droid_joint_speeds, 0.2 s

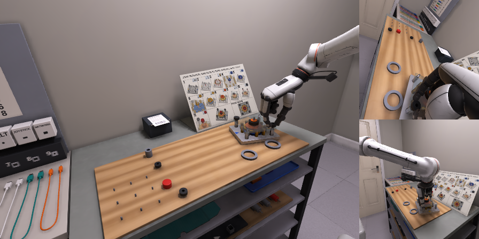R joints 51 20 89 10 96 -136, 490 -321 889, 1 3 -100, 70 71 2, 6, tips 13 47 177, 29 85 178, 10 63 98, -14 59 87, -31 57 79. Torso joints 332. Base. Camera 187 414 1257, 71 -56 -42, -65 -76 -8

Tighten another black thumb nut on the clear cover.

[0.00, 0.00, 0.00, 0.00, 0.00, 0.00, 1.00, 0.018, 0.001, -0.001, -0.014, 0.002, 0.001, 0.000, 0.000, 0.000, 0.000, 0.000, 0.000, 0.000, 0.000, 0.000, 0.000, 0.000, 0.000, 0.00]
